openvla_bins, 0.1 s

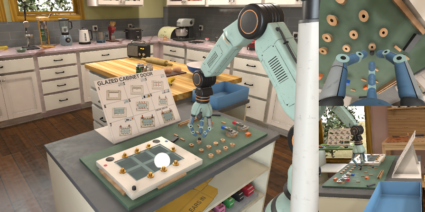R 182 119 1177, -1 93 36, -71 -26 65, 26, tips 0 -21 147, 18 11 147, -18 10 146. Base. Camera 586, 0 -94 -35

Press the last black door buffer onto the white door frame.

128 130 129 128 128 128 46 128 128 128 128 128 128 128 128 128 128 128 128
